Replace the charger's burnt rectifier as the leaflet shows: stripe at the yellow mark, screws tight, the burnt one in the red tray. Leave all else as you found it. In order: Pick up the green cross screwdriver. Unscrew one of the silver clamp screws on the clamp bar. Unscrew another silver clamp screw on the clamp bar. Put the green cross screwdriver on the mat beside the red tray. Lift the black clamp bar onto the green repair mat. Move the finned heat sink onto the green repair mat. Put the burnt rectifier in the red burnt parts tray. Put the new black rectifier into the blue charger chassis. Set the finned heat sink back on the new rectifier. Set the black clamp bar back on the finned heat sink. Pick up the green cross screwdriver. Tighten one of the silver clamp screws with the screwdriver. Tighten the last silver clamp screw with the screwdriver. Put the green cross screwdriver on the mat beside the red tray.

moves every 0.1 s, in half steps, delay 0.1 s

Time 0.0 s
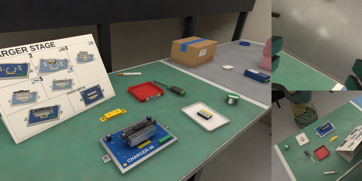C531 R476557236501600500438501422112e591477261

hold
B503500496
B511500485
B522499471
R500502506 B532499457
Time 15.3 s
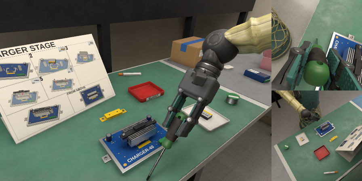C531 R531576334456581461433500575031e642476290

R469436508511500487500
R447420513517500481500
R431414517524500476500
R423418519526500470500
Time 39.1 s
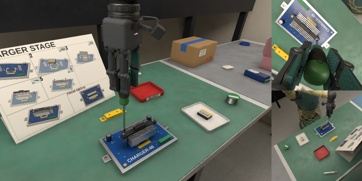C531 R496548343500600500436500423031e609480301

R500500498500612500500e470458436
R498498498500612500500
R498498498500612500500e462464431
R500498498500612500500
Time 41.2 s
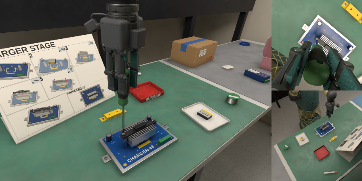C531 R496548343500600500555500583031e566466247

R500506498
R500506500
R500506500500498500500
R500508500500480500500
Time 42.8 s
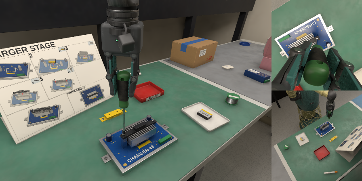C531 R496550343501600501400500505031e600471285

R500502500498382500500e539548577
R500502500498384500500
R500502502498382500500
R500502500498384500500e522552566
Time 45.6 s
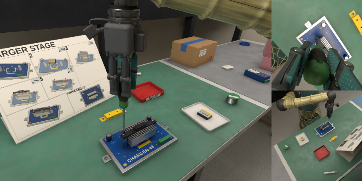C531 R496550343499600500531500595031e613520336

R500484498500522498500e494490494
R498486500500554500500e499482490
R498492502500586500500e503470482
R500496500500602500500e506462476
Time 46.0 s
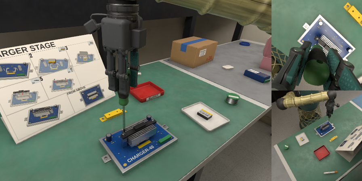C531 R496548343500600500565500576031e612516334

R500498498500606500500
R500498500500606500500e506460474
R500498502500606500500
R500500502500606500500e504462472
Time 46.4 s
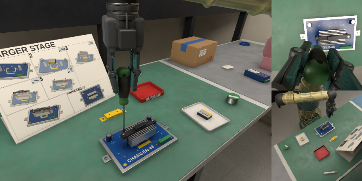C531 R496548343500600500600500506031e614507328

R500498500500608500500
R502498500500608500500e502458466
R502496500500610500500
R502498498500612500500e499456462
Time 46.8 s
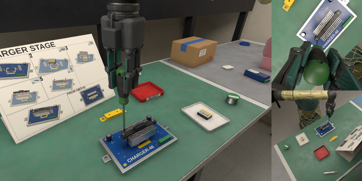C531 R496548344500600500572500430031e614498320

R500498498500612500500
R502500498500612500500e493456455
R502498498500612500500
R500498498500612500500e485454449
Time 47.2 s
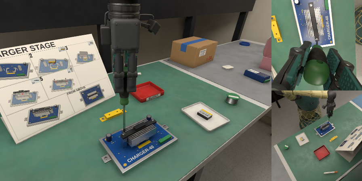C531 R496548343500600500495500400031e612488310

R500496498500612500500
R500498498500612500500e480456443
R500498498500612500500
R500500496500612500500
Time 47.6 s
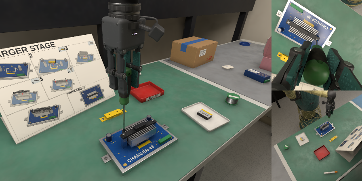C531 R497548343500600500421500438031e607478298

R498498496500612500500e466460436
R498498496500612500500
R498500500500612500500
R498498498500612500500e453470429
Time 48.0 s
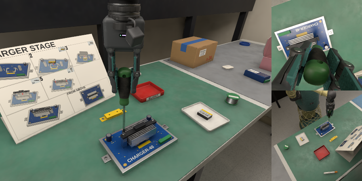C531 R497548343500600500402500519031e599470283

R496498498500612500500
R498498500500612500500
R498498500500612500500e439484428
R498498498500612500500
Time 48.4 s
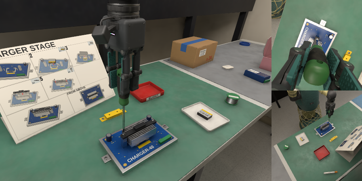C531 R496548342500600500441500581031e590466271

R498500500500612500500e433494429
R498500500500610498500
R498500502500608498500e428508437
R498500500502586500500
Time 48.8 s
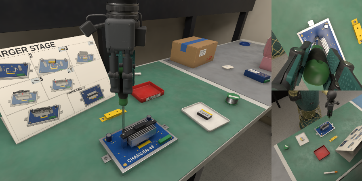C531 R495548342500600500531500595031e571465252

R500500500502556500500
R502500500500528500500
hold
hold
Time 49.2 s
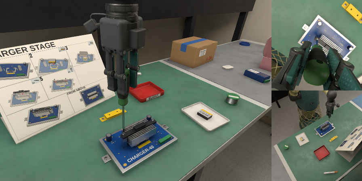C531 R496548342500600500556500583031e566466248

R500498500500500500500
hold
R500502498
R500504498
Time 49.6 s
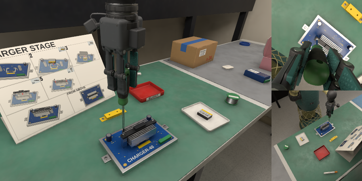C531 R496548343500600500556500583031e566466248

R500504498
R500504500
R500508500500484500500
R500510500500462500500
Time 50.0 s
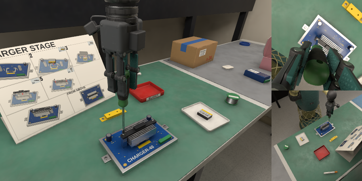C531 R496549342500600500554500584031e566466248

R502508498500432500500e547492543
R502504498500404500500e570490563
R502504500498388502500
R502504502496384502500
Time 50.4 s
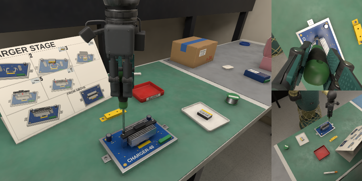C531 R496550342501600501499499600031e575465255

R502504500498382500500e575510583
R502504498498382500500
R502502500498382502500e568522587
R502502502496382502500
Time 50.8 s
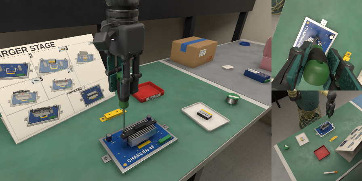C531 R496550342501600501415500553031e593467276

R502502502496382500500e558536588
R502502500498382500500
R502502500498382500500e549544581
R502502502498382500500
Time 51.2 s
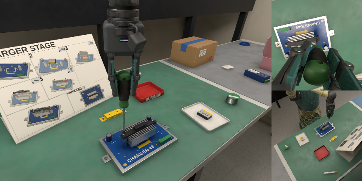C531 R496550343500600502406501467031e605475293

R502502502496382500500
R500502502498384500500e527550570
R500502500500384500500
R500502502498382500500e518554563
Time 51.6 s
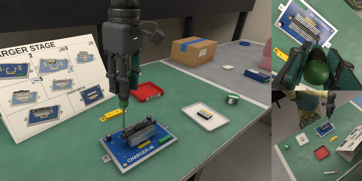C531 R496550343500600501456501410031e610482304

R498502502500384498500
R498502502500386498500e509552553
R498502500500388500500
R498502500500390500500e505548544
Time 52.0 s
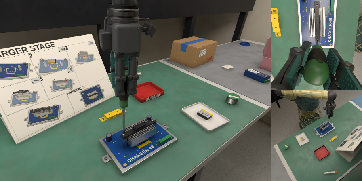C531 R496550343500600500550500414031e613496318

R498502498500388500500
R496502498500388500500e501546540
R498502498500390500500
R498502498498392500500e500546534
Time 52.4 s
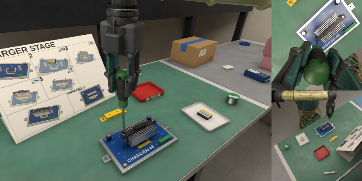C531 R495550343500600501596500471031e614503325

R500502498498394500500
R500502498498392500500e496544530
R500502496500392500500
R500502496500394500500e492540526
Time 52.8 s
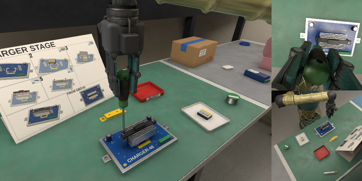C531 R495550343500600500587500550031e614512331

R500502496500396498500
R500502498498418498500e493532518
R500502498498448500500
R500502498500476500500
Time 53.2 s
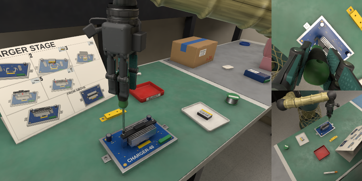C531 R495550343499600500537500593031e613520336

R500502498500492498500
hold
hold
R500500500
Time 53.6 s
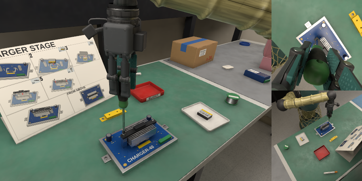C531 R495550343499600500530500595031e613521336

R500496500498502498500
R500488500500510498500
R500482498500524498500
R498486498500558500500e499478488
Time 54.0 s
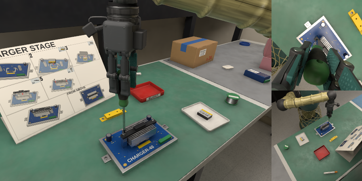C531 R496549343500600500535500594031e612520336

R498494500500590500500e503472484
R500498502500604500500
R500498502500608500500e506460474
R500498500500610500500
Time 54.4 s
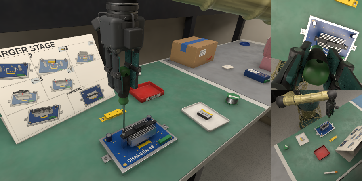C531 R495548343500600500591500542031e613511331

R502500502500610500500e506460472
R502498502500608500500
R502498500500610500500e504460468
R502496500500610500500
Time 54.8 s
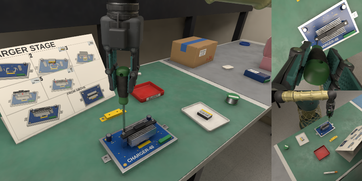C531 R496548344500600500592500461031e614502324

R502498500500610500500e500458464
R502498498500610500500
R502498498500610500500e497456458
R502498498500610500500
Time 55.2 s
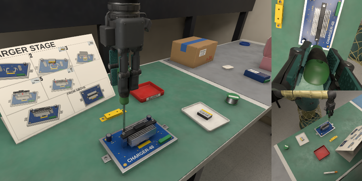C531 R496548343500600500533500405031e613493316

R502498498500614500500e491454451
R500498496500614500500
R500498496500614500500e482454445
R500498496500614500500
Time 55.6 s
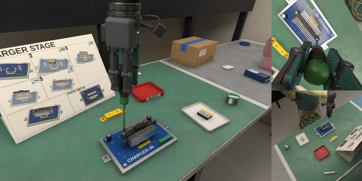C531 R497548343500600500449500414031e610483304

R500498498500614500500
R498498496500616500500e468456436
R498498496500614500500
R498500498500614500500
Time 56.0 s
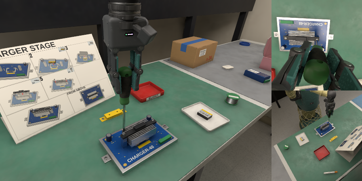C531 R497548342500600500403500474031e606475293

R498498498500612500500e455468429
R496498496500594500500
R498498500500564500500
R500498500500534500500
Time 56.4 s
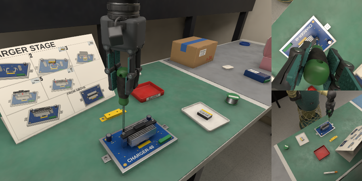C531 R496547342500600500414500551031e595467277

R500500500500512500500
hold
hold
hold
R500502498
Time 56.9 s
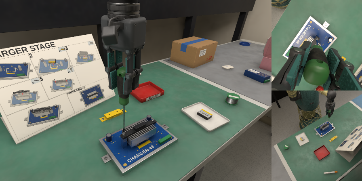C531 R496548342500600500417500555031e594467276

R500506500
R500508500
R500506500500498500500
R500508500500484500500
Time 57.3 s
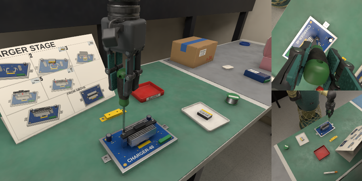C531 R496549342500600500417500555031e594467276

R500510500500462500500e520512531
R502508500500432500500e537520553
R504506500500406500500e546528567
R504506502498394500500
